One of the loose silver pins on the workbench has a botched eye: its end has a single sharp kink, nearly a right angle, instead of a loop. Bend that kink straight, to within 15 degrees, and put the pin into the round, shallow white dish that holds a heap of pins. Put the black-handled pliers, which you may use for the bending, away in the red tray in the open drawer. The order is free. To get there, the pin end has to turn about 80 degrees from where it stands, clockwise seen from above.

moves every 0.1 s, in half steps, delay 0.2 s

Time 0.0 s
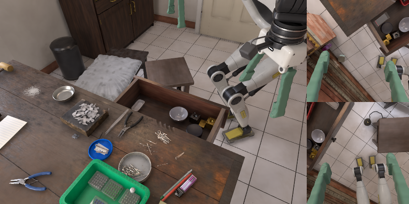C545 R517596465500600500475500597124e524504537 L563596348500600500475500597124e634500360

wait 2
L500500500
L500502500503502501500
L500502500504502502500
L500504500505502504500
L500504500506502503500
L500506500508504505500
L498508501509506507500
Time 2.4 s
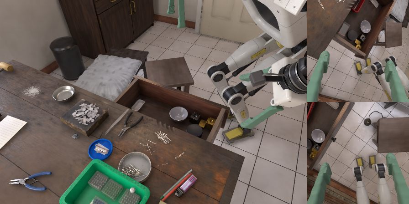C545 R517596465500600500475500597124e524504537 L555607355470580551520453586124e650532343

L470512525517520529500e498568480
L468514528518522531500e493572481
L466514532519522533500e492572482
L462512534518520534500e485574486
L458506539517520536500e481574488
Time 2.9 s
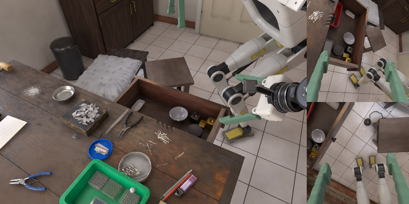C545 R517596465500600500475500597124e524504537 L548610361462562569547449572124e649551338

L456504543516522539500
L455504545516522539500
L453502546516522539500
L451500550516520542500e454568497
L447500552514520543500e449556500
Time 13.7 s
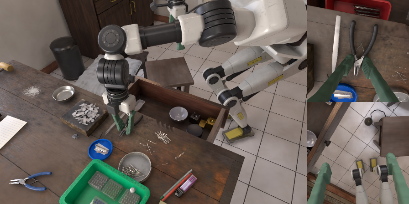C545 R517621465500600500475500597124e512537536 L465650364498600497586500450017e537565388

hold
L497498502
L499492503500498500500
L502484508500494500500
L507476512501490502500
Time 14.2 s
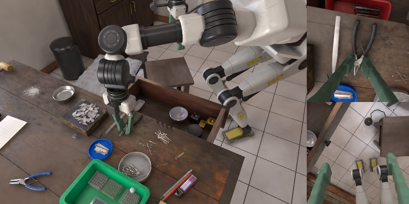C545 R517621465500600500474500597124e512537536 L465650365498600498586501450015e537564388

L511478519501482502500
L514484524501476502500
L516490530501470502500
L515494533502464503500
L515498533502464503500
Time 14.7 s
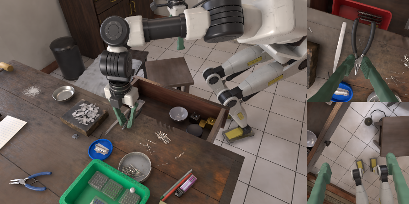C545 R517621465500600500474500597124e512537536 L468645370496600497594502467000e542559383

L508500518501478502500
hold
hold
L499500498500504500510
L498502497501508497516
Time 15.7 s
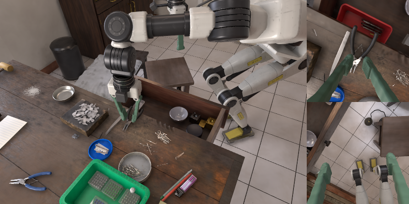C545 R517621465500600500474500597124e512537536 L468645373497600499596502473027e542560383

L496502498501510497500
hold
L499500498
hold
hold
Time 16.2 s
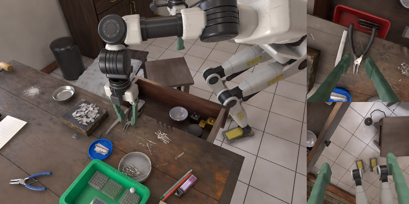C545 R517621464500600500474500597124e512537536 L468646372500600500593500463032e538562388

L500506500
L499510498
L501516497
L501518497
L499516498
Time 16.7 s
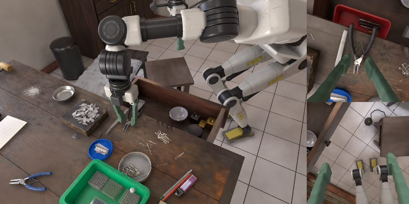C545 R517621465500600500474500597124e512537536 L467648372500600500593500463032e538563387

L498514501
L498510501
L500512500
hold
hold
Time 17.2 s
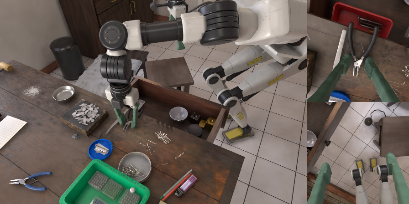C545 R517621465500600500474500597124e512537536 L467650372500600500593500463031e538564386

L500512500500500500490
L500512500500500500490
L500512500500500500490
hold
L498510501500502500490
L498510501500502500490
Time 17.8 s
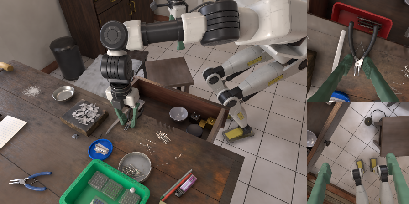C545 R517621465500600500474500597124e512537536 L468650372500600500593500463022e539564386

L498510501500500500490
L498510501500500500481
hold
hold
hold
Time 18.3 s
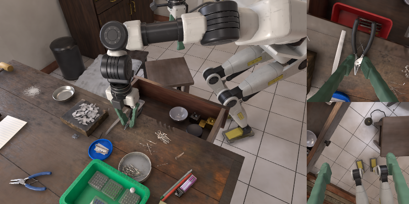C545 R517621465500600500474500597124e512537536 L468650372500600500593500463015e539564386

hold
L497504499
L498498501
L500490500
L500480500
L500478500
L501484502
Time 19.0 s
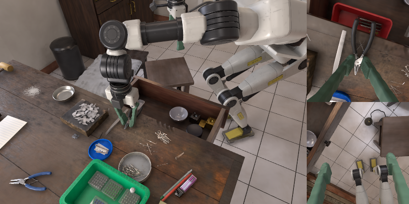C545 R517621464500600500475500597124e512537536 L467648372500600500593500463015e539563386

hold
hold
hold
L502500503500494500500
L504500507501488502500
L508498514501482502500
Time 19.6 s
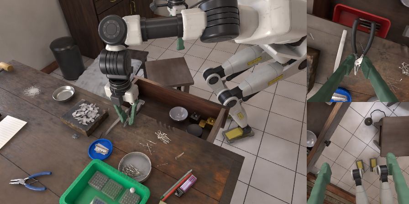C545 R517621465500600500474500597124e512537536 L468646372500600500593500463015e539562387

L512496521501476502500e522482471
L514496524499470503500e527478470
L516496528500466504500e527486468
L516498530502464503500e524492470
L515498529502462503500
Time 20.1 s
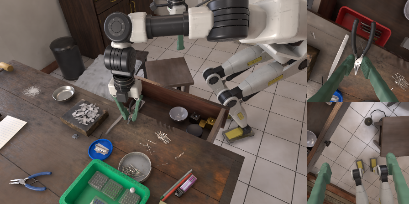C545 R517621465500600500474500597124e512537536 L470646377498600499599502484015e545558379

L515496529500464504500
L516496528500464504500e518484487
L516496528501464502500
L517498529501464502500
L516498528500464504500
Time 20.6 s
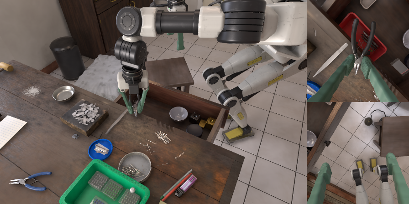C545 R517621464500600500474500597124e512537536 L475645384494600497598506519015e550556374

L515498526500464504500e513492490
L515500529500464504500e507486500
L515502529499464503500e504490502
L512508523498464504500
L509514520495464508500
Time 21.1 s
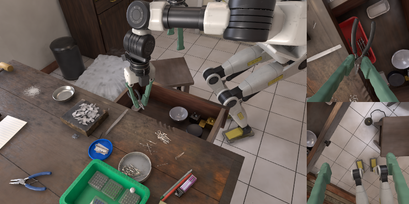C545 R517621465500600500475500597124e512537536 L479645393491599494584511553015e552554372

L508520518493466509500
L507524517492466507500
L506528515491466508500e485500518
L503530512492468510500e486488524
L502532508492470510500
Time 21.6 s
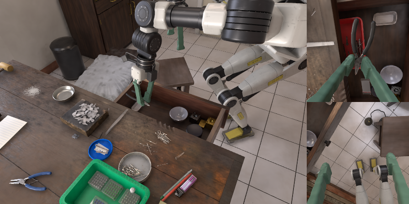C545 R517621465500600500474500597124e512537536 L481650397488598485564519575015e550556374

L501538502491470512500
L497546495491470512500
L496548493492472514500
L494542490492472514500
L495536487493472516500
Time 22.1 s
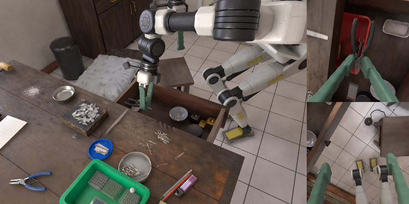C545 R517621464500600500474500597124e512537536 L481660398484595473538531587015e545560378

L492528486495470515500e485518514
L492524486496468516500e485514518
L492514491496476514500e490512511
hold
hold
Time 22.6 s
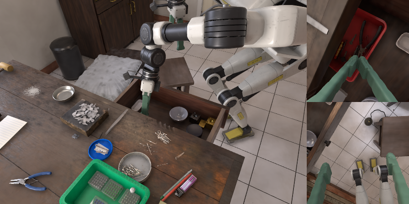C545 R517621465500600500474500597124e512537536 L479669394480590462506539592000e541565381

hold
L501498502501504497500
L502494503501510495500
L505488509502518492500
L507484512502524487500
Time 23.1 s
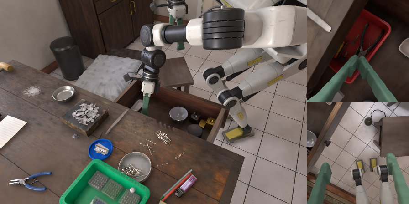C545 R517621465500600500474500597124e512537536 L479669394480591463507539592000e541565381

L506474510505528485500
L506464510509528483500
L506450506511528484500
L505442501513528483500e528464484
L507436489518526483500e533462481
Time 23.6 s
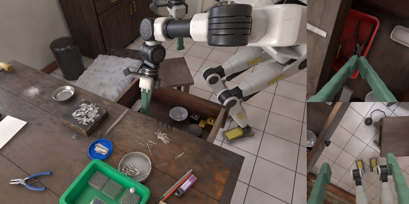C545 R517621464500600500474500597124e512537536 L481662397484594472533532589000e546559377

L512436474519524484500
L519442449517522485500
L520452432516520488500
L516468416509516492500
L514482406502512496510
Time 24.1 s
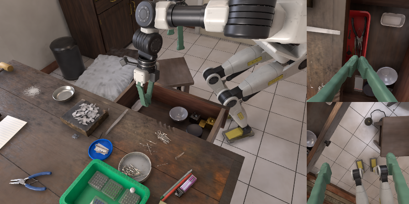C545 R517621465500600500474500597124e511537536 L485644387493599491558511581000e556552370

L511494401498508501506e532498472
L510502399497506502507e532500472
L507502403495506503500e527504475
L505502411495506503500e523508477
L504504432495504503500e518508483
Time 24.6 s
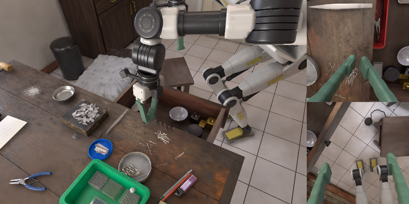C545 R517621464500600500474500597124e512537536 L487642364493599492564510576004e564552362

L502502457e513502490
L502500480
L501498495498500501500
hold
hold
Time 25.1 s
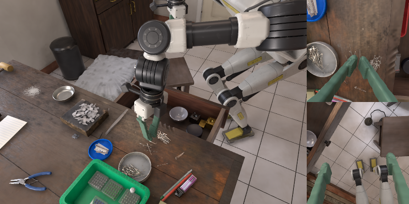C545 R517621465500600500474500597124e512537536 L488642351491599490566514574004e567553359

L503510501
L508520498
L510528494500498500500
L510530494
L506526499
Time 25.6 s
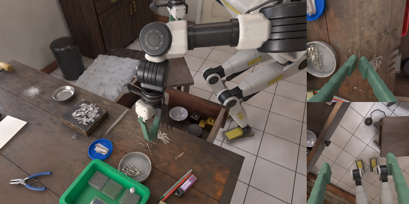C545 R517621465500600500474500597124e512537536 L489645350491599490566514574004e568555357

L502518499
L502512499
L502510499
hold
hold
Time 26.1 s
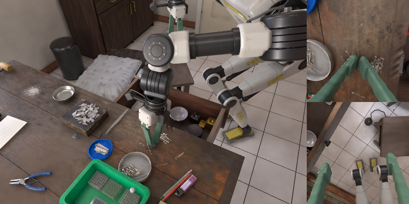C545 R517621465500600500474500597124e512537536 L490650350491599490565514574004e568557356

hold
hold
hold
hold
hold
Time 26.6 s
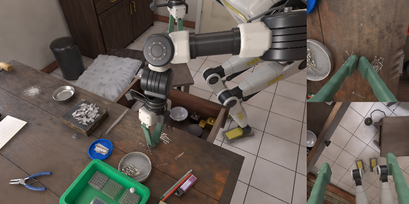C545 R517621465500600500474500597124e512537536 L490650350491599489565514574004e568558356

hold
hold
L502508496
hold
hold
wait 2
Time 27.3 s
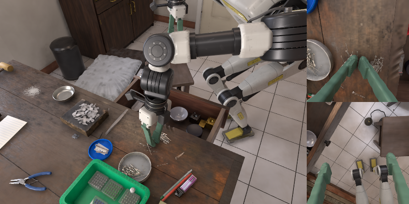C545 R517621465500600500474500597124e512537536 L490650350491599490565514574004e568558356

hold
L502508496
hold
hold
L502508496500496500500
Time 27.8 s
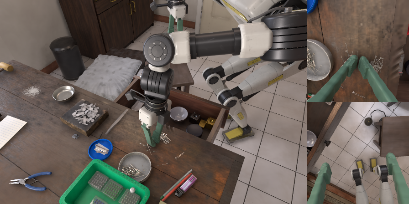C545 R517621465500600500474500597124e512537536 L490650350490599490565514574004e568558356

L502508496500494500500
L502508496499492498500
L502508496499490498500
L501508497500492500500
L499508498500494500500
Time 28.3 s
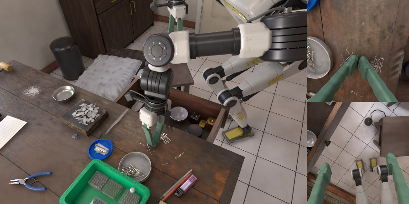C545 R517621465500600500474500597124e512537536 L491650349492599489561514578004e568558356

L499508498500496500500
hold
hold
L499508498500500500495
hold
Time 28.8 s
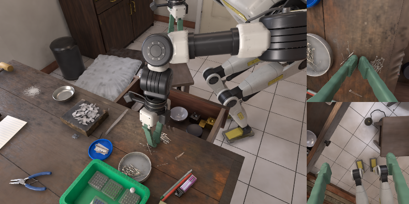C545 R517621465500600500474500597124e512537536 L491650349492599489558514580004e567558356

hold
hold
hold
hold
L498502501
L497494502
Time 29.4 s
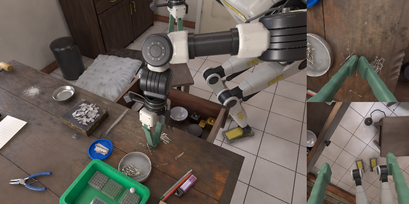C545 R517621465500600500474500597124e512537536 L491650349492599489558514580001e567558356

L491484512
L486476527
L477476548e479480527
L467482566e466482537
L458488578500502500500e456490543
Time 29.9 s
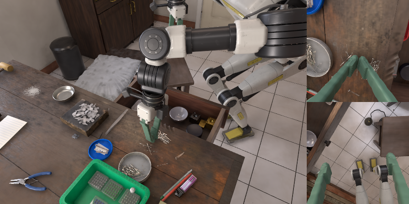C545 R517621465500600500475500597124e512537536 L488646355492599489558514580001e565555359

L455494585502504499500e453494546
L460498575502508499500e458496543
L469498558500516500500e469496534
L480500537502524499500
L490502522502530499500
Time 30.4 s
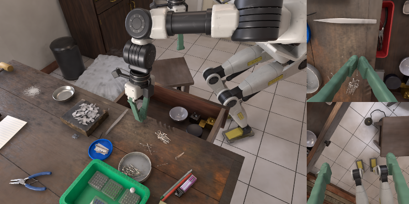C545 R517621465500600500474500597124e512537536 L478644374492599489564514576001e554553371

L496504509502534496500
L498504504502536496500
L496504505501538497500
L499502505501538497500
L499502505500538496500
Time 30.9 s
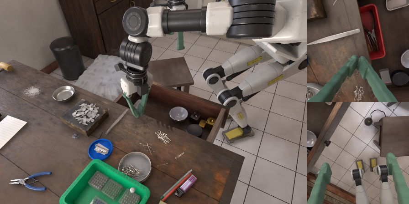C545 R517621465500600500474500597124e512537536 L476645378492599493587510549001e553553372

L498502504500536496500
L498504504501536497500e495490512
L498504504501536497500e496500505
L499502505501538497500
L499502505502538496500
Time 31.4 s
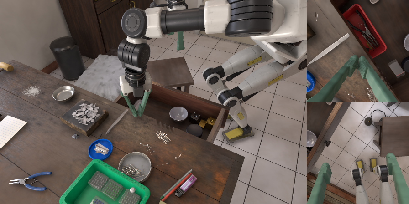C545 R517621465500600500474500597124e512537536 L476646379494600496598507520001e552552374

L498502504501536495500
L498504504500536496500
L499504505501538497500
L499504505501538497500
L498502504501536497500e490510506
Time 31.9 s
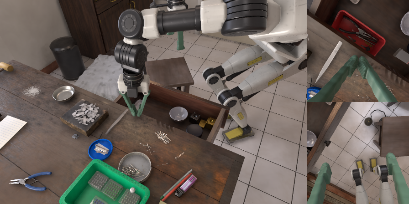C545 R517621465500600500474500597124e512537536 L475647381497600499599503485001e550552377

L498502504501536497500
L499504503500532496500
L499502503500528496500
L499502503501520497500
L499502503500512500500
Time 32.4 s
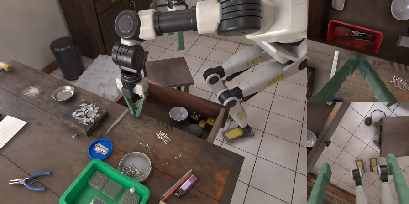C545 R517621465500600500474500597124e512537536 L475647382500600500588500453001e547553380

L500500500500506500500
L500500500
hold
hold
L500500500495502503500
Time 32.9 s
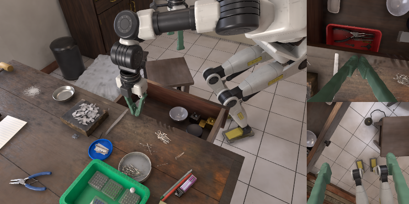C545 R517621465500600500474500597124e512537536 L475647382500600500586500449001e547553380

L500502500491504505500
L500502500487506510500e514500480
L501504497482508513500e517504474
L501504497480510514500
L500504500480510514500
